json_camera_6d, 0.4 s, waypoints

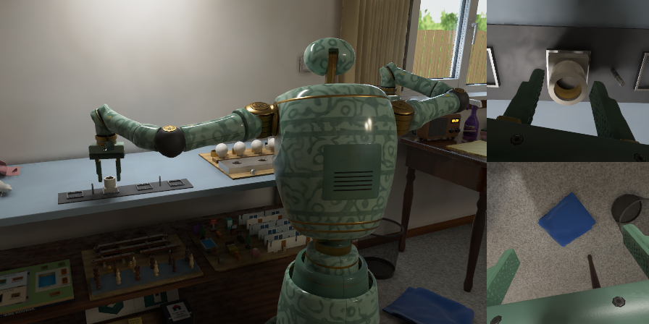R 610 -169 1827, -1 96 28, -30 -27 92, 110. L -460 54 1455, -1 96 28, -98 4 -18, 49. Base. Camera 522, 1 -96 -28
{"right": {"position": [0.610, -0.169, 1.827], "rotation": [-0.954, 0.076, -0.291, -0.301, -0.266, 0.916], "gripper": 0.110}, "left": {"position": [-0.460, 0.054, 1.455], "rotation": [0.187, 0.274, -0.943, -0.982, 0.043, -0.183], "gripper": 0.049}, "base": [0.000, 0.000, 0.000]}

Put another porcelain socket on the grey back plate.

{"right": {"position": [0.610, -0.169, 1.827], "rotation": [-0.954, 0.076, -0.292, -0.301, -0.266, 0.916], "gripper": 0.110}, "left": {"position": [-0.429, -0.002, 1.469], "rotation": [0.197, 0.282, -0.939, -0.980, 0.049, -0.191], "gripper": 0.049}, "base": [0.000, 0.000, 0.000]}
